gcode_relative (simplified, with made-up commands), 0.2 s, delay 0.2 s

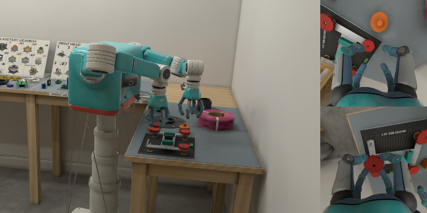R 342 -298 985, 1 1 -100, 70 71 1, 39, tips 0 -25 123, 26 0 123, 0 27 123, -26 0 123. L 447 -103 985, 0 1 -100, 10 100 1, 55, tips 0 34 123, 34 0 123, 0 -35 123, -35 0 123. Base. Camera 676 -1679 1471, -22 93 -28, 97 25 6

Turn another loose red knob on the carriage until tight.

T1 G91 G1 X0.8 Y0.3 Z1.0 A0.0 B0.0 C0.0 S24.2
T2 G91 G1 X0.0 Y0.0 Z0.0 A0.0 B0.0 C0.0 S55.4
M100 (base) -1.6 0.0 0.0
